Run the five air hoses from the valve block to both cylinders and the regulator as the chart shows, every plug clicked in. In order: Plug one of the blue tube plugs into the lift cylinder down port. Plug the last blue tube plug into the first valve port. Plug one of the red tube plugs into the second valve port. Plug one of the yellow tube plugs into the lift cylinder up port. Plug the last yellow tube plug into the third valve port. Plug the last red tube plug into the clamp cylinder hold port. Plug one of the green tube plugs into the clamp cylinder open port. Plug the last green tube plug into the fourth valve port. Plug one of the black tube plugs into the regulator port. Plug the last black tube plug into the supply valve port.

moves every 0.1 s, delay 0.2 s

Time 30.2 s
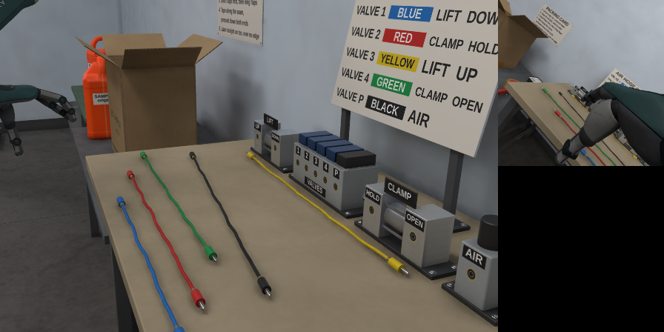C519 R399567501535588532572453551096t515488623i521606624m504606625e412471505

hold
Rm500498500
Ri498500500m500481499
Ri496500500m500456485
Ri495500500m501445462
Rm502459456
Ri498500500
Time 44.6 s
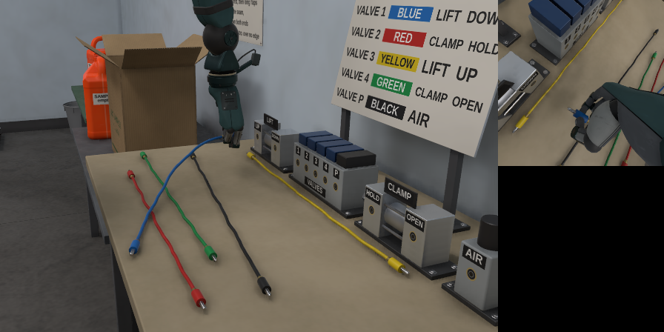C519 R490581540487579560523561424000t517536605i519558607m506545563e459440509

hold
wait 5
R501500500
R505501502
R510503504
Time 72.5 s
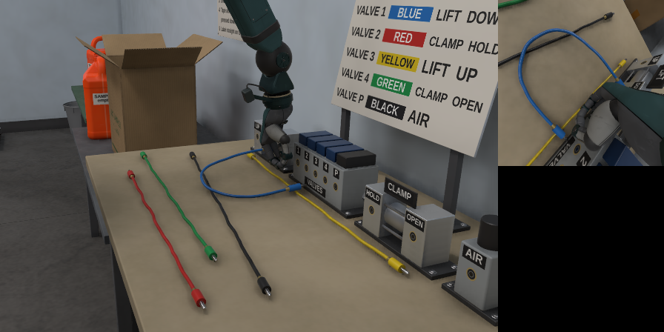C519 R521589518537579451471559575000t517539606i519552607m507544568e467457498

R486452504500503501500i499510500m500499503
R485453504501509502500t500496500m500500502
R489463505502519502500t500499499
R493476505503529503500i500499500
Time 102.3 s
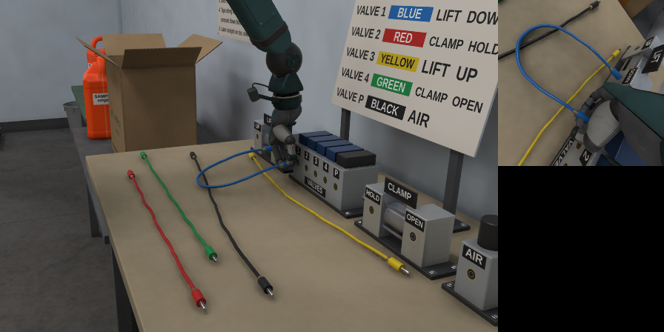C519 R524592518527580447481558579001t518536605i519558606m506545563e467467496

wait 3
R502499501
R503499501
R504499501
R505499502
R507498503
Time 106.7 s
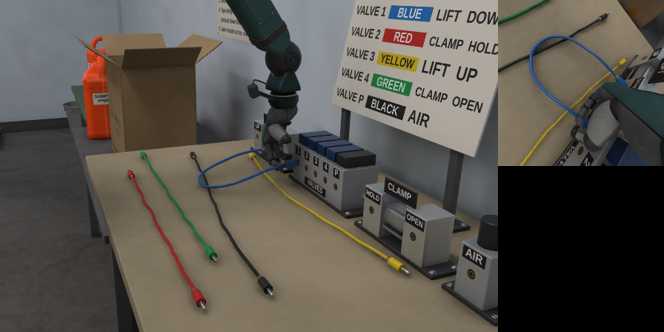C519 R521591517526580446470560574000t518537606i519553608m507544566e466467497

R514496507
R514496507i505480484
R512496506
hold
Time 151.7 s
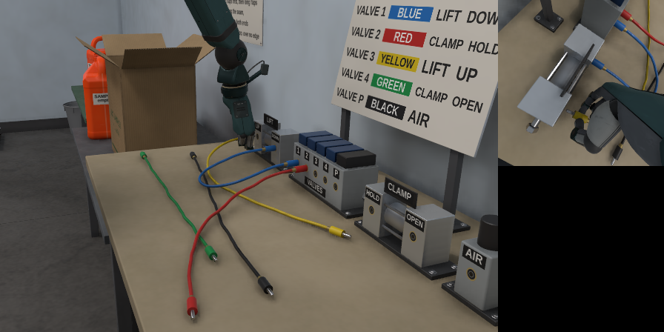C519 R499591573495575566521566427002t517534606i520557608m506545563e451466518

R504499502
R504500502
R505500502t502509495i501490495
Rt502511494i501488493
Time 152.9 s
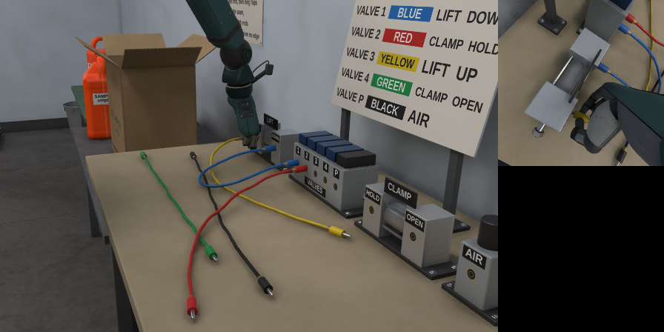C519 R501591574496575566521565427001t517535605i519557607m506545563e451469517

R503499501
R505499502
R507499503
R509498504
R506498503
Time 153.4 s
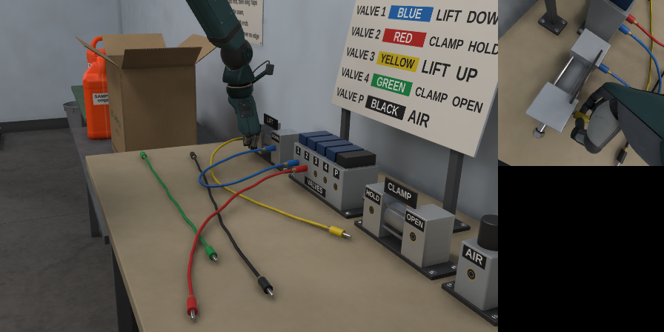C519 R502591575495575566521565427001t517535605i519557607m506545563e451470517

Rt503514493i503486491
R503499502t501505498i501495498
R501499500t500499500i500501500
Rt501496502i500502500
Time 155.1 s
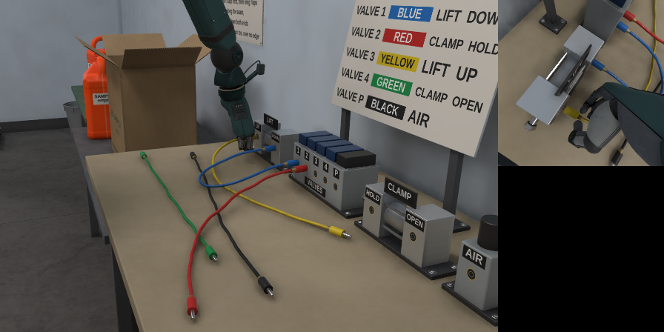C519 R498591572496572569527567431009t517530606i518564608m506543574e452463518

Ri500495500
Rt500501500i500495500
Rt500501500i500495500
Rt500502500i501495500
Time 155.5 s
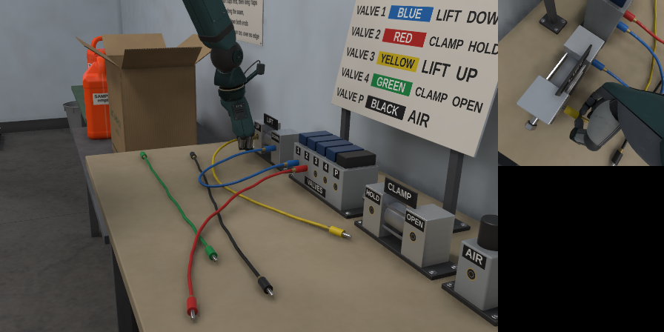C519 R498591572496572569527567431001t517535606i518558608m506544574e452463518

Rt500503500i500500499
Rt501503498i501495497
Rt502511493i503488492m500500498
Rt503518488i504481488m500500497
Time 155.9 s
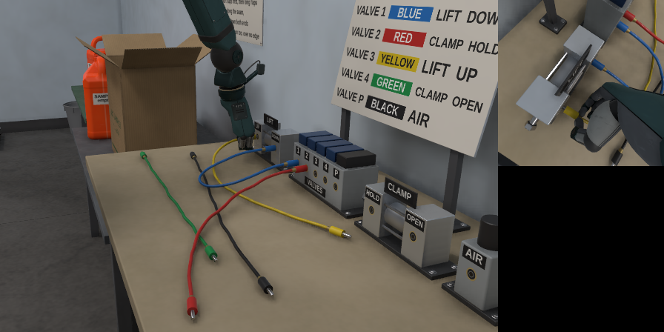C519 R498591572496572569527567431000t517536607i519556608m506544574e452463518

Rt502515490i503485490m500500497
Rt501511494i502489494m500500497
Rm500500497
Rt501514492i502487492m500500497
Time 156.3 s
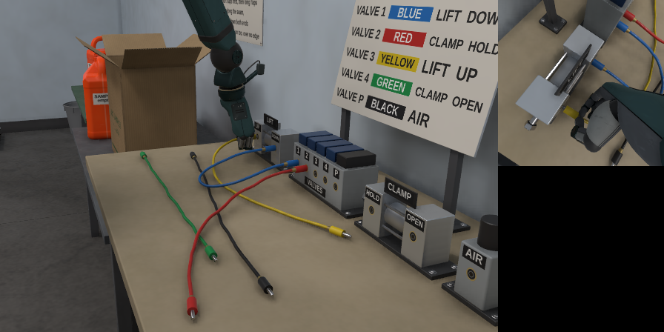C519 R498591572496572569527567431000t518537606i519553607m506544571e452463518

Rt502516491i503485490m500500497
Rt502518489i503483488m500500497
R503500501t503520487i504481487m500500497
R505499503i505481486m500500497
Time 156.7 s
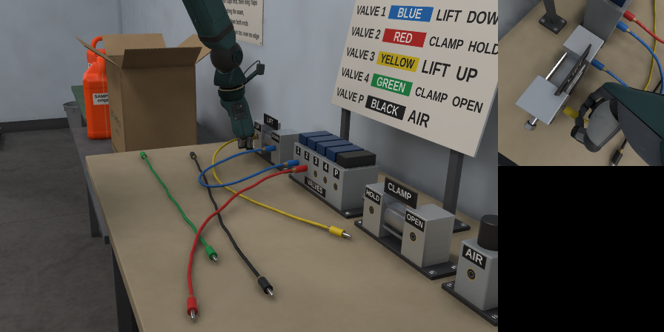C519 R498591572496572569527567431000t518537606i519553608m506544567e452463518

R507498504
R509497506t503521486m500501498
R511497507
R512496508
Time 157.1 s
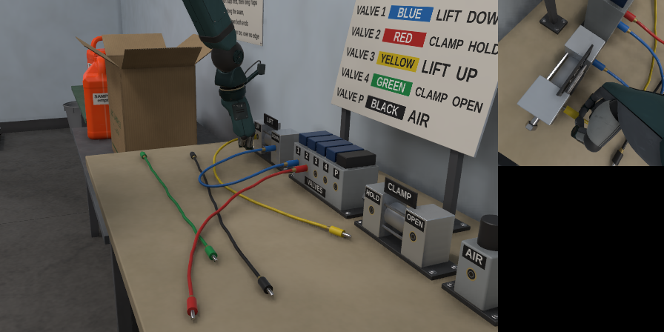C519 R498591573496573568527567431000t517537606i519553608m507544564e452465518

R511496508
R512495509
hold
hold
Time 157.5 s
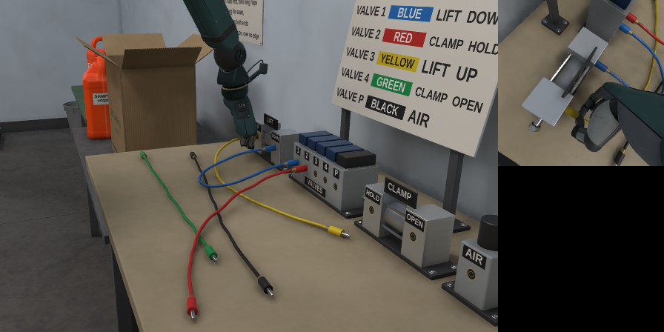C519 R499591573496573568527567430000t517538606i519554608m507545563e451466518

R507497505
R502499501
R499501499
R496501497
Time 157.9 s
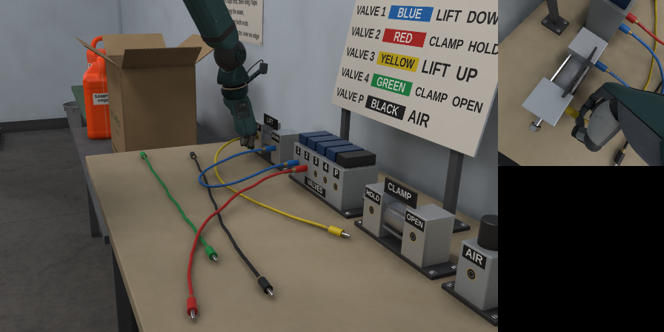C519 R499591573496573569527567431000t517538606i519554608m507545563e452465518

hold
hold
hold
R500499500500500500500
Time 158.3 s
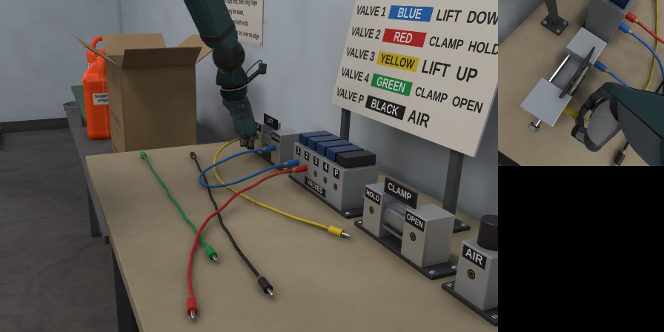C519 R499591573496572569527567431000t517538606i519553608m507545563e452464518

hold
hold
R499500499
R500500500
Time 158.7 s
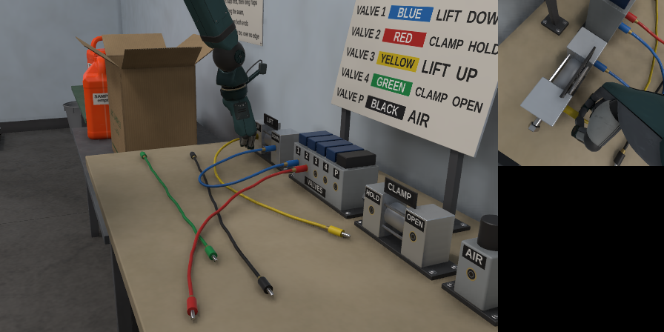C519 R499591573496572569527567431000t517538606i519553608m507545563e452464518

hold
hold
hold
Ri505480485
R498500499t503517489i504483488m500500501
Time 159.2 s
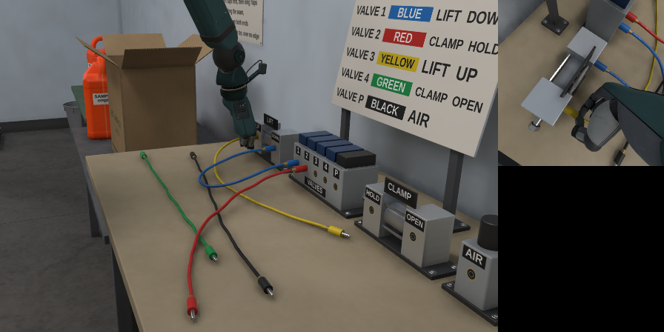C519 R499591573496572569527567431000t517538606i519553608m507545563e452464518

R497501498t501507496i501495495m500500504
Rt500495500i499508499m500499509
R497502497t500491501i499511500m500499509
R496506497t500489501i499511500
R496510497t500495501i499504501m500499503
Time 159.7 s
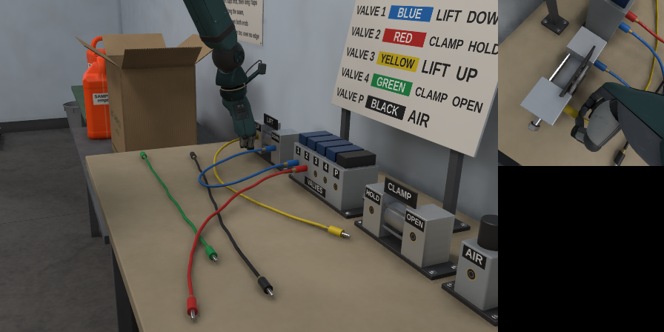C519 R498591573496572569527567431002t518534606i518560607m507544571e452464518

R495512498500499500500t500500499m500500502
R495510498t500505499i500495500
R497505499t500505500i501495500
Rt500504500i501495500
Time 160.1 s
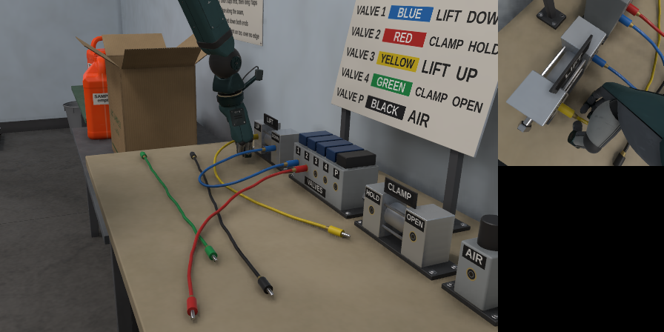C519 R496596572496572569528567431008t518530606i518563608m507543574e451467518

Ri501495500
Ri500495500
Rt500502500i500495500
Rt500503500i500495500
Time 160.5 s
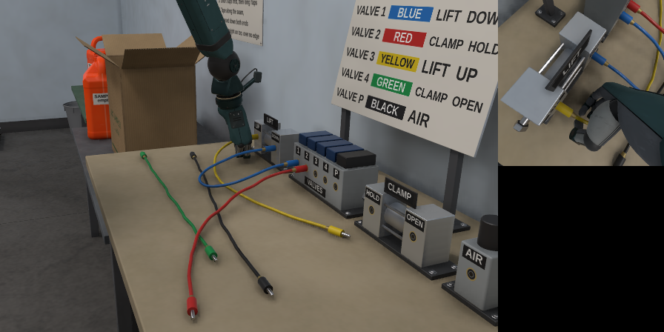C519 R496596572496572569528567431001t518534607i519557608m507543574e451467518

Rt500503500i501495499
Rt500504500i501495499
Ri501495499
Rt500505499
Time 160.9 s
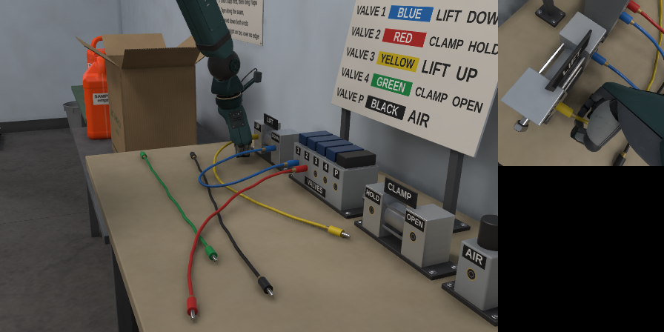C519 R496596572496572569528567431000t518537607i519551608m507543574e451467518

Rt500505499i500497499
Rt500506499
Rt500506499
R499500499t501506498
R493498497t501507498
R485494494500499500500
R475489490500497500500t501507498
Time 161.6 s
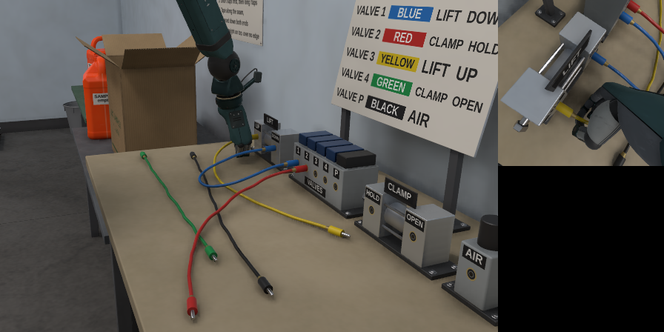C519 R496596572496572569528567431000t517540608i519550609m507544574e451466518

R469484486500495500500t501504497i501496497m500500499
R467474483500491498500t501505496i501495496m500500497
R469463480501488497500
R476453480501487495500m500500497
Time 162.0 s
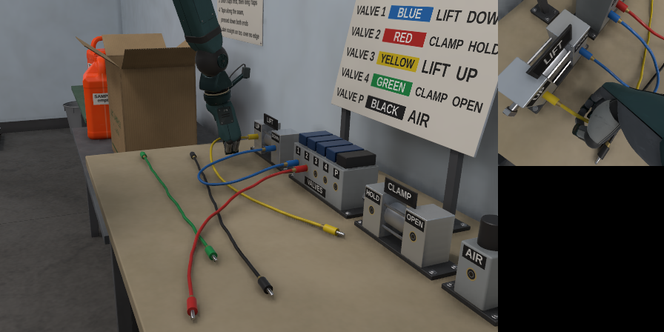C519 R486591567493572569532567433000t517541608i519551609m507544574e450453521

R484448480501486495500m500500497
R491448477500486494500m500500497
R496450472500487493500m500500497
R503458463500489492500m500500497
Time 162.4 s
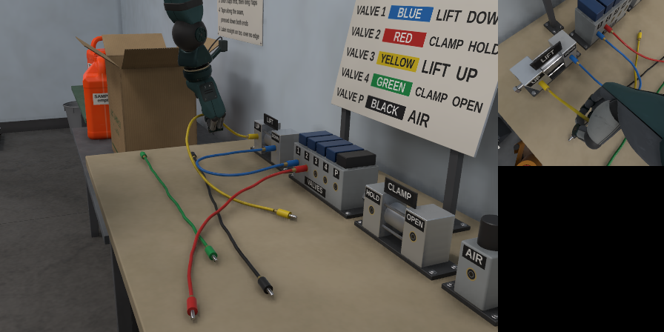C519 R477572559485572567549565442000t517541608i519551608m507544571e449429518

R509468456500491492500m500500497
R514478450499492491500
R517486447498492490500
R519494445497493490500
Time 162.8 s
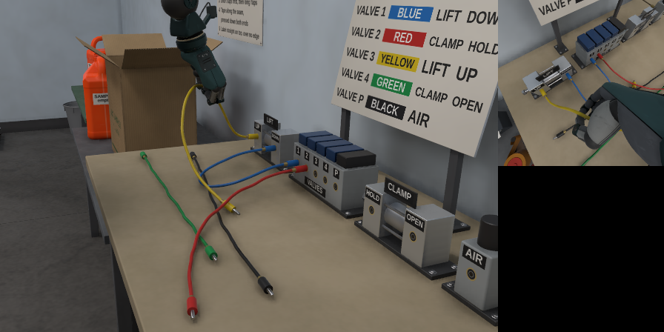C519 R479556543483574565564558450000t517541608i519551608m507545568e451415506

R520500445496494489500
R521503445495494489500
R520506445494494489500
R520509445493495489500
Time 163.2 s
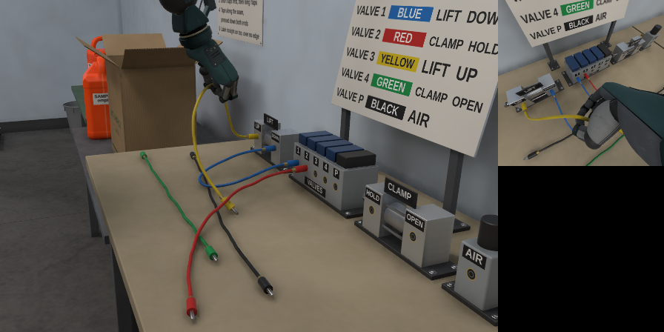C519 R486554521489579560577545455000t517541608i519551608m507544567e460414493

R520511445492495490500
R520514446491495490500
R520516447491496490500
R519519448490496491500
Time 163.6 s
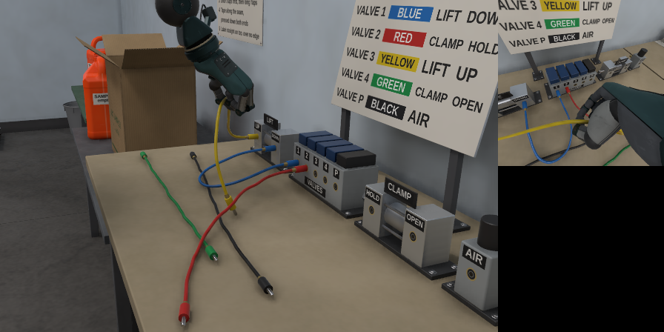C519 R495558499496586551586529458000t517541608i519551608m507544567e468419479

R519521449490497492500
R518524450490498493500
R518527451490498494500
R517530453490498495500
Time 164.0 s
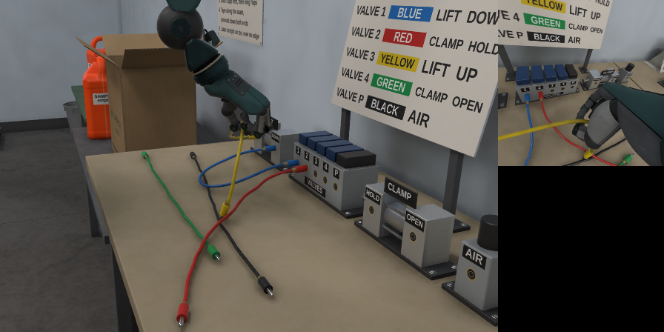C519 R503567479505592538591512460000t517541608i519551608m507544567e474429465

R516534457491499495500
R513541464493500496500
R509545472495500497500
R506542480497501499500
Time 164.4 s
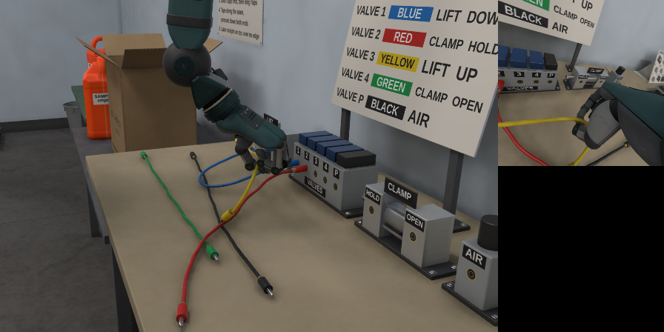C519 R510580460511596526592500461000t517541608i519551608m507544567e477445453

R504535486499502499500
R502526491
R501519495500501500500
R500510498
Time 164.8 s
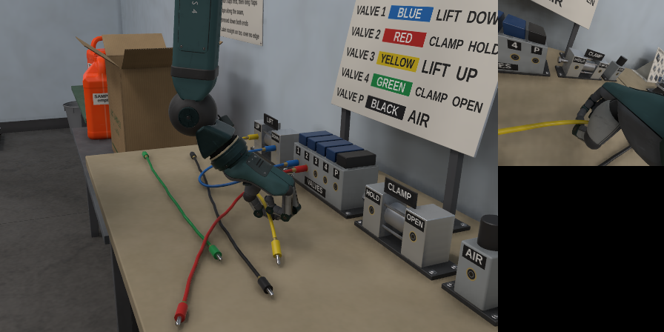C519 R513597453512597523591498460000t517541607i519551608m507544567e477460449

hold
hold
hold
hold
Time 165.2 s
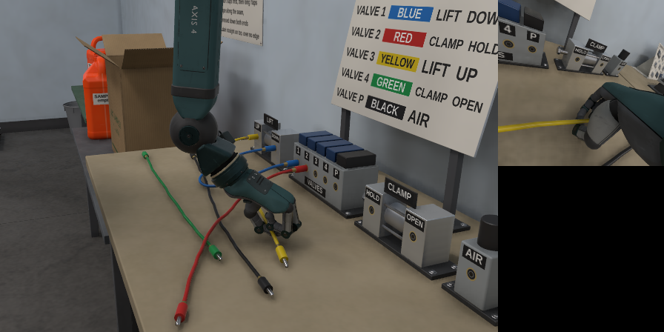C519 R513600452512597522591498459000t517541607i519551608m507544567e476463449

hold
hold
hold
hold
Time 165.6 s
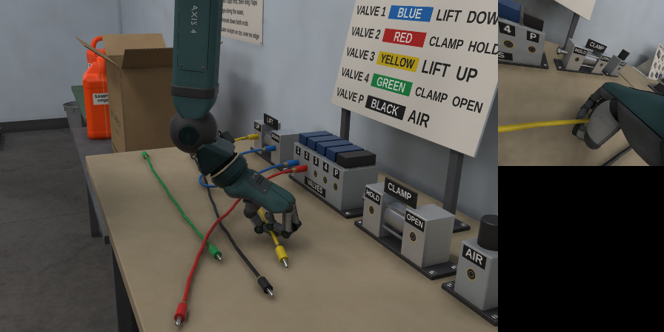C519 R513600452512597522591498459000t517541607i519551608m507544567e476463449

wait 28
Rt500502498i500499498m500499501
Rt500494499i499508499m499500502
R500498500t500488500i498514500m499499507
R500491499501501500500t500487501i498514500
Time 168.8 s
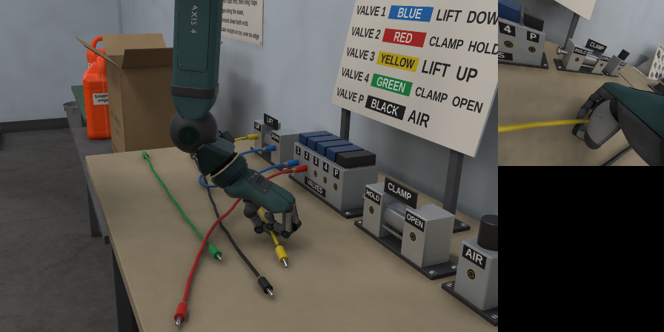C519 R513600452512597522591498459000t517540607i519552608m507544567e476463449

R499483497502503501500t501488501m500500506
R497477496506508504500t501492499
R496475496511514508500i500501500m500500501
R495474499515519511500t500498498
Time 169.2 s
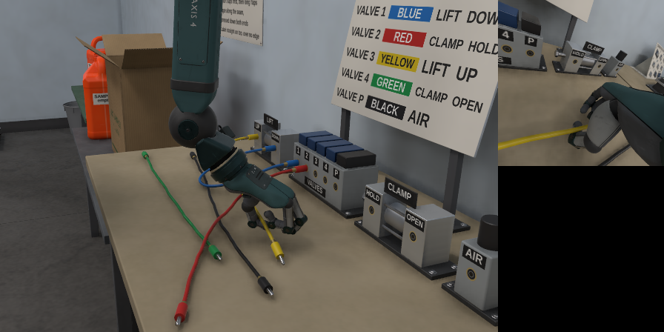C519 R513596451512596524590500456014t518526608i517566607m506543574e477456448

R493473504516522513500t499500499
R491475508517524515500t499502499
R490478511516525516500t499503500
R490482514514526516500
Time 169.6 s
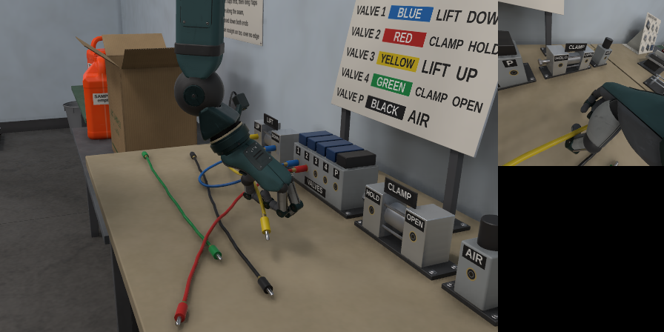C519 R510585453507591541573524436017t517523606i517567607m506543575e476442448

R489486516513526517500t500503500
R488489518511527518500t500502500
R487492519508527518500t500502500m500500499
R486494520506527518500
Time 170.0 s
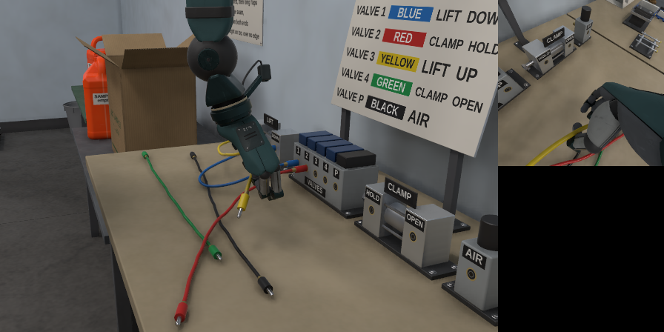C519 R505578459505583556537551422014t517526606i517567607m506543575e475433452

R486496521503527519500
R485497522501528520500
R485498523498527520500
R485498524495527519500t501501501
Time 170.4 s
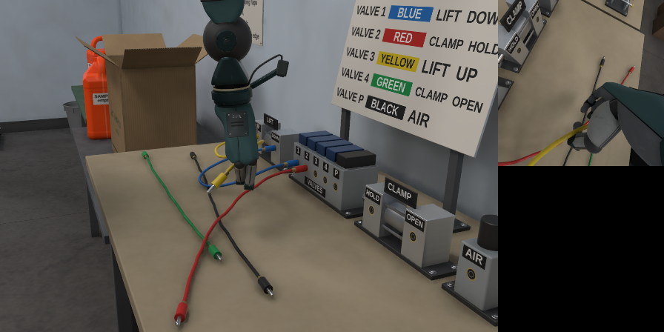C519 R500575467508580560491560421013t517527606i517567607m506543574e474430460

R485499524492526519500
R485499526489525519500m500501500
R484499527485523518500
R483498530483521517500
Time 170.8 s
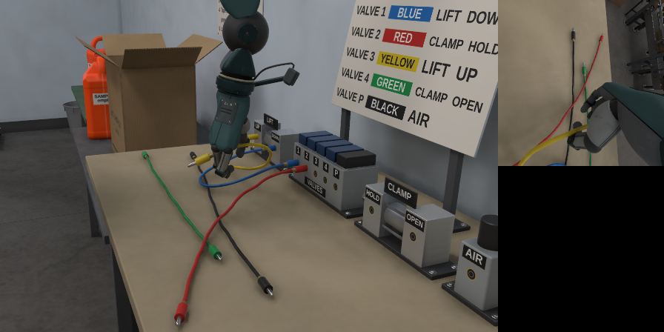C519 R493575476507587549447545428012t518528607i517567607m506543574e474432471

R482497530481518515500t500500499m500500501
R483496529481514512500
R484496525484509508500t500499500
R488496520490503505500
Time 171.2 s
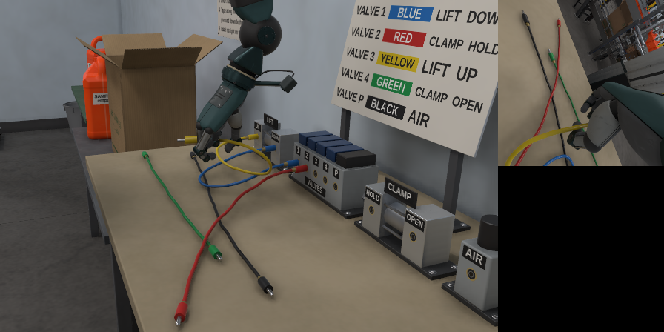C519 R485574488498597525421514440012t518528606i517567607m506544574e472439485

R490497514495499503500
R495498507
hold
hold
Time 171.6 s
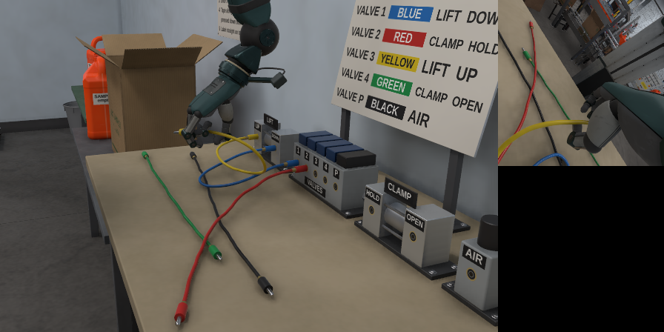C519 R480572496492599512418500443013t518527607i517567607m506544575e469441493

hold
hold
hold
hold
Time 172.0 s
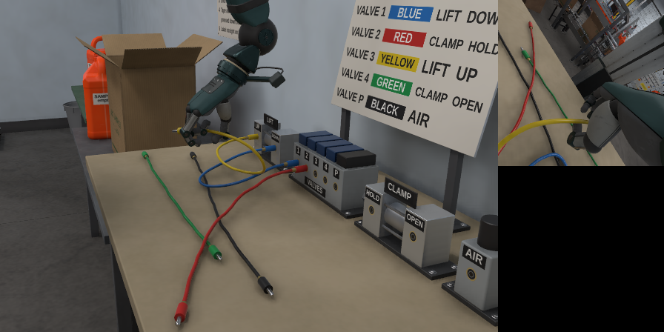C519 R480572495492599512418500443013t518527607i517567607m506544575e469440492

B500500498
B500500492
B500500481
B500500468
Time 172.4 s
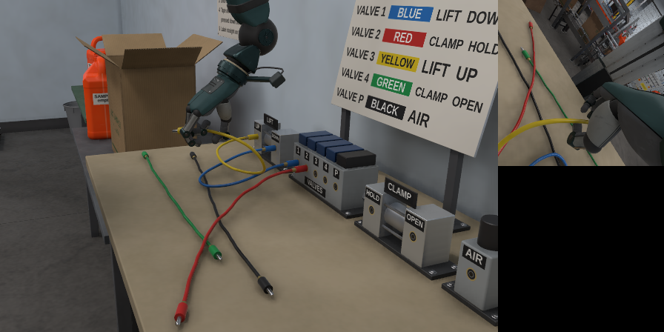C519 R480572495492599512418501443013t518527607i517567607m506544575e470440492

B500500457
B500500447
R500500499 B500500439
R500500498 B500500431
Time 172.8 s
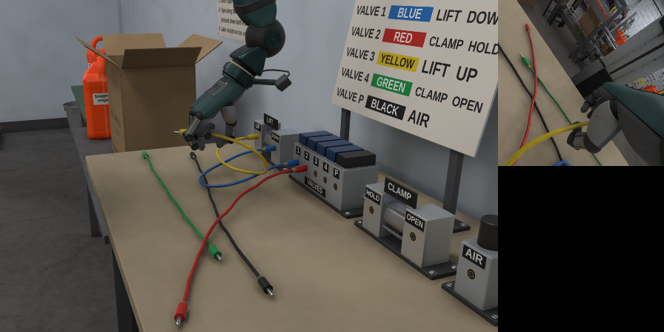C519 R484572485493599513413501451013t518527607i517567607m506544575e473440481

B500500425
Rm500499500 B500500420
B500500418
Rt500500499 B500500417
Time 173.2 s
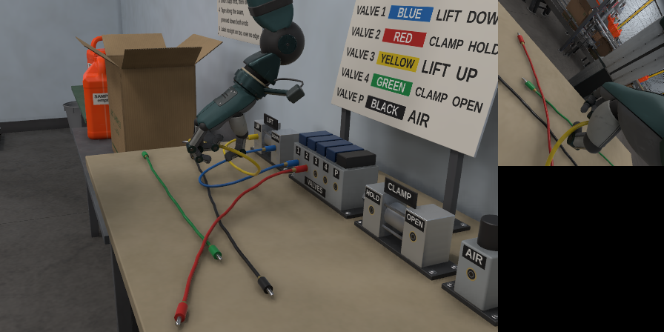C519 R488572463496599514405501469013t517527607i517567607m506544575e477440460

Rm500500499 B500500417
R500499495500502499500t509500500 B500500418
R500498488500503499500t516500500 B500500423
B500500428
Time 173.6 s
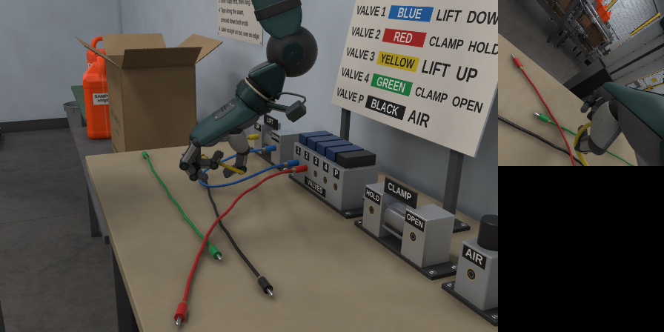C519 R488573441499599514400500490013t503527606i517567607m506543574e477441440

Rt526503498m500501501 B500500434
Rt506501499 B500500444
Rt499500500 B500500456
R500500502t496499501 B500500468
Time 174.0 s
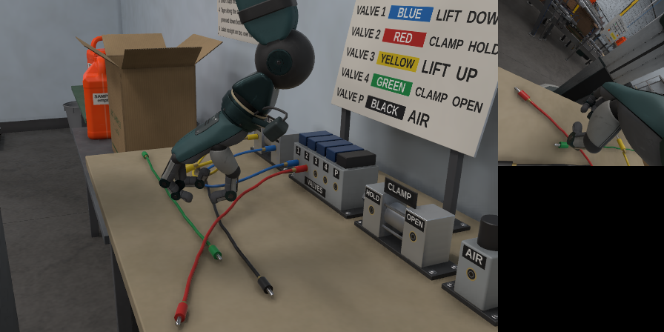C519 R482572416503599514401501512012t521528606i517567607m506543574e472440419

B500500480
hold
R500499500 B504500505
B511500522
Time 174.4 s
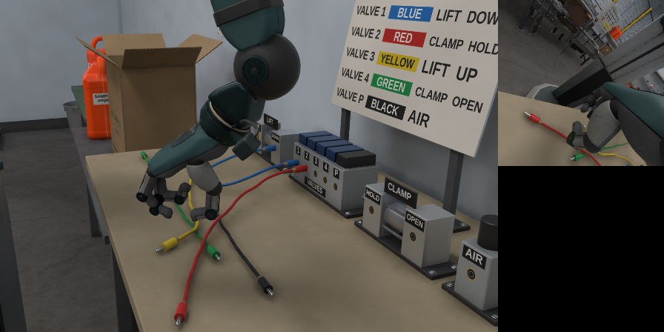C519 R479572407504599514402501521013t518527606i517567607m506544574e469440413

R502500502500499500500 B519501540
B526501555
B532502565
R500500501 B535502571
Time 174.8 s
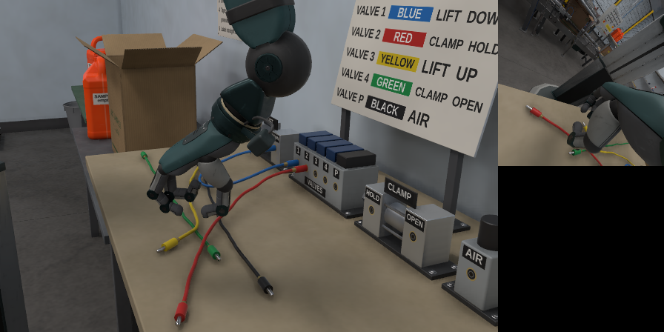C519 R487572413503599514401501513013t517527606i517567607m506544574e479440419

R500500502 B535502573
B534502568
B530502560
B523501547
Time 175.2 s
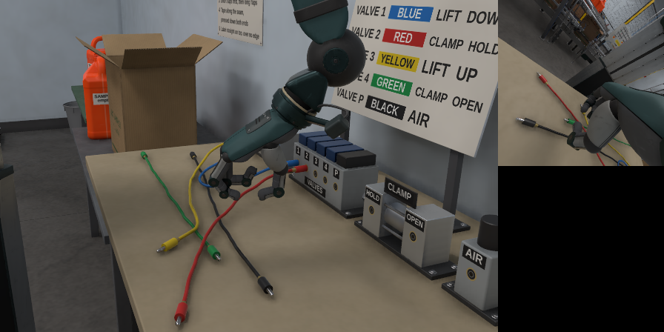C519 R506572430500599514400501493013t517527606i517567607m506544574e497440435

B515501531
R499499498
hold
hold
